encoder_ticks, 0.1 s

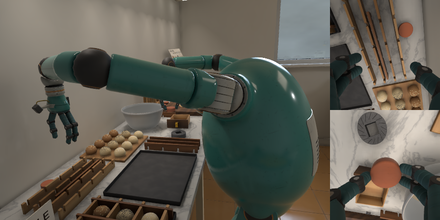R joints 89 68 -67 105 94 -94 24, 463 -240 1003, 3 -6 -100, 84 54 -1, 43, tips 0 -30 145, 12 30 147, -12 30 147. L joints 106 77 -93 77 -72 87 19, 523 394 1046, -1 1 -100, 100 -3 -1, 78, tips 0 50 146, 12 -45 147, -12 -45 147. Torso joints 477. Base. Camera -204 862 1327, 52 -81 -26, -85 -53 -6
3056,2824,1287,3242,3114,981,2316,43,0,-30,145,12,30,147,-12,30,147,3253,2921,986,2926,1234,3043,2262,78,0,50,146,12,-45,147,-12,-45,147,477,0,0,2048

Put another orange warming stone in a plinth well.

3056,2823,1287,3241,3114,981,2316,29,0,-15,141,12,18,144,-12,17,144,3233,2903,975,2884,1236,3022,2429,63,0,36,145,12,-36,147,-12,-36,147,477,0,0,2048
